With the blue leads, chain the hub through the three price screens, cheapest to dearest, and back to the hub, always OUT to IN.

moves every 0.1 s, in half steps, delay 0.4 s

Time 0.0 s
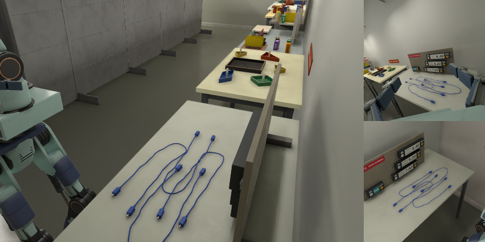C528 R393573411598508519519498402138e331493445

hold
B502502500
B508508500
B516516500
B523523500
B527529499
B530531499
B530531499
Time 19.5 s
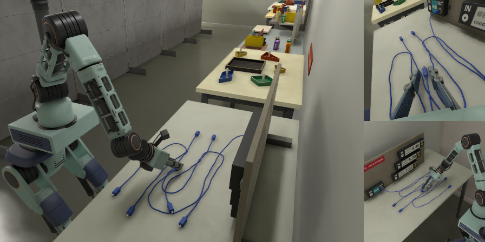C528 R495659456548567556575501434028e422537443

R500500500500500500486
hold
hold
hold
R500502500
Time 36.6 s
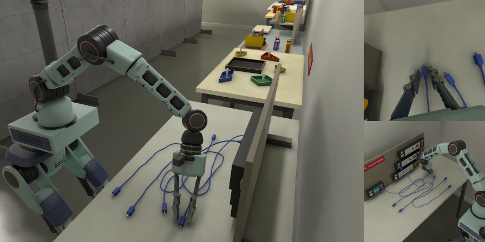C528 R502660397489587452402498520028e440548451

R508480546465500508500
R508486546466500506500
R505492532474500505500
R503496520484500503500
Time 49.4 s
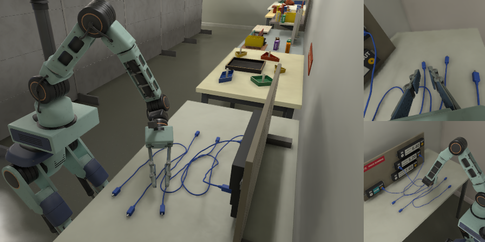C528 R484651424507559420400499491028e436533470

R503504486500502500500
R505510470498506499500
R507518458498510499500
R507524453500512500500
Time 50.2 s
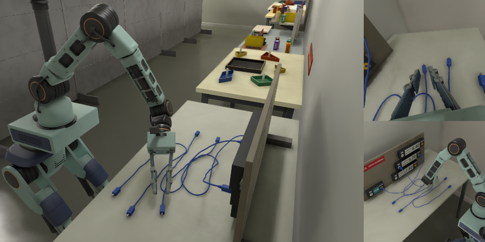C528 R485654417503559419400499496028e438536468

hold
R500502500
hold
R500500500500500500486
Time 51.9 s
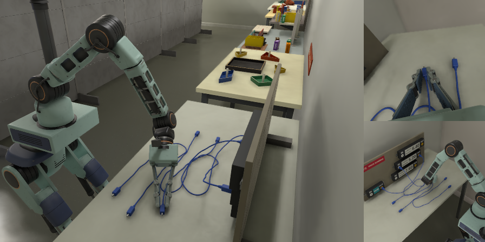C528 R486660410501558418400500499015e443543464

hold
hold
R501488503
R505462504502498501500
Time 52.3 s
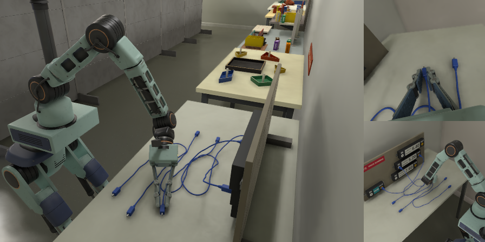C528 R486660410501558418400500499014e443543464

R508424507502488501500e448442506
R506404513502478501500
R503396520503470499500
R506400528504466500500
R520416533504466501500
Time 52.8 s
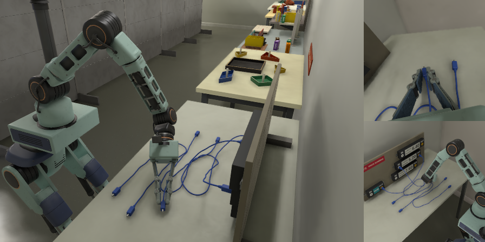C528 R487655411502558419400499497014e441540464

R538430536504464501500
R548442537503464503500
R550448536504464501500
R556450534504464501500
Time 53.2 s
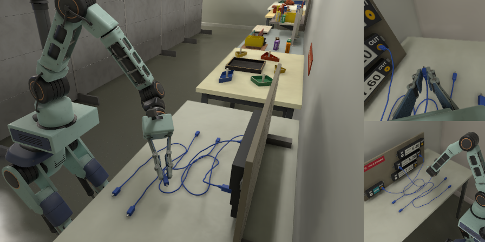C528 R488633416521561423403500474014e422523470

R556452534502464501500
R557452535501464498500
R557452536499462497500
R557452535497462497500
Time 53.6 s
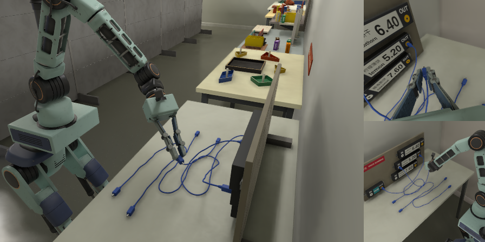C528 R499621424539563433414499449014e410515476

R561450536496464494500
R570450535496464494500
R580454532498464495500
R588466516500468496500
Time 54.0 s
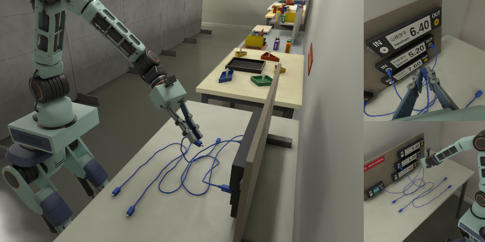C528 R511610432556563447431499427014e403512479

R587480501500474496500
R567494491499486497500
R540502490
R517502494
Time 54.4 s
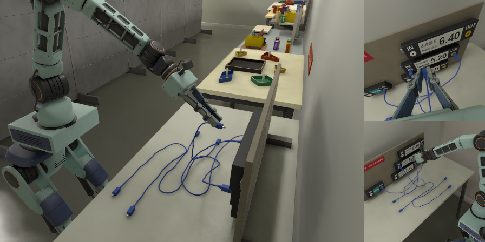C528 R527600438570560462453499412014e403512478

hold
hold
hold
hold
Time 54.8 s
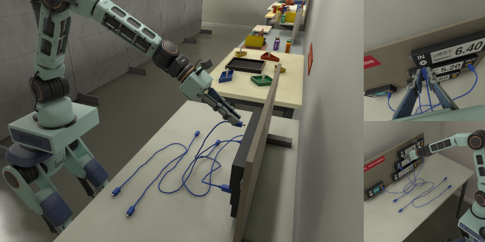C528 R540599437574559468461499408014e411517472

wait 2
R506500496
R511498493501500498500
R513498494
R510500495
R510500495
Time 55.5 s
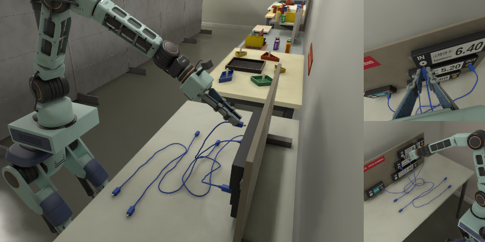C528 R540600437574559468461499408014e411517471

R513500494
R515498495
R518500492
R521502491
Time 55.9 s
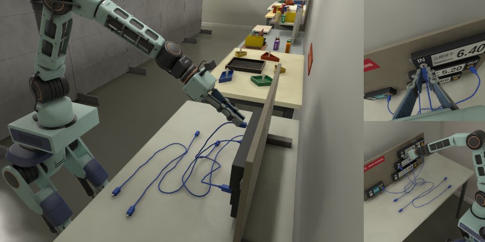C528 R542600436574559468461500408014e413518470

R523502490
R523502490
R526502488
hold
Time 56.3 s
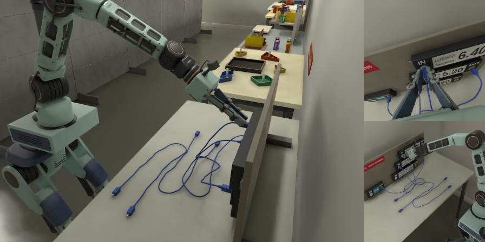C528 R544599435574559468461500408014e414519469

R526502488
hold
hold
R521502491
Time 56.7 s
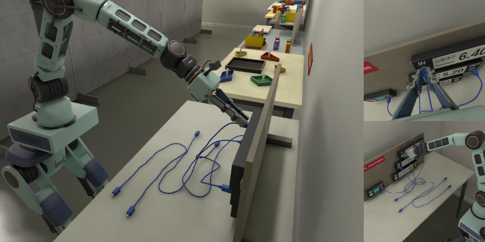C528 R545599435574560469461499408014e415520467

R513502494
R505502498
R497500501
R497500501
R497500501
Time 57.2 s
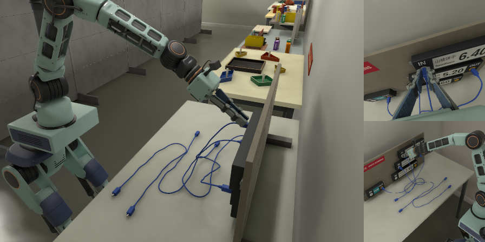C528 R545599435574560469461500408014e415520467

hold
hold
R500500500
R500500500500500500514
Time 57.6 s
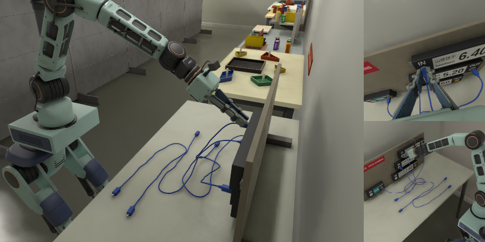C528 R545599435575559468461500408014e415519469

hold
R500500500
hold
hold
hold
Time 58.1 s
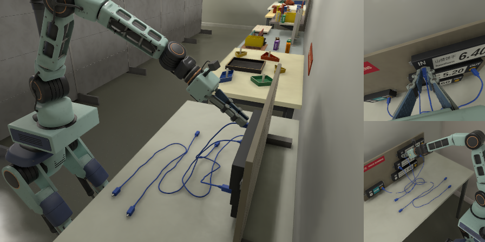C528 R545599435575558468461500408016e415519469

R480490507
R458480516500502500500
R431472525500510500500
R414476529501520503500
R405492524501530503500
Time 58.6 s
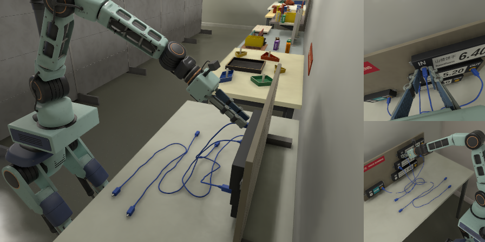C528 R545599435575558468461500408028e415519469

R410512513501538503500
R423530499502540505500
R433542492502538505500
R443550487504538506500
